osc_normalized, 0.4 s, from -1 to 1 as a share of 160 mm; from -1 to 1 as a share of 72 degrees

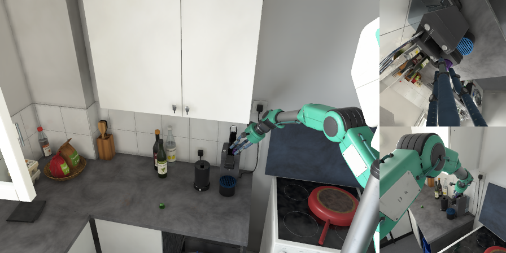R 833 573 300, 14 58 -80, 3 -81 -58, 33. Camera -631 511 1284, 84 19 -50, 22 -98 0

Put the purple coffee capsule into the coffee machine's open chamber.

[0.235, 0.015, 0.001, -0.002, -0.004, 0.002, 0.81]
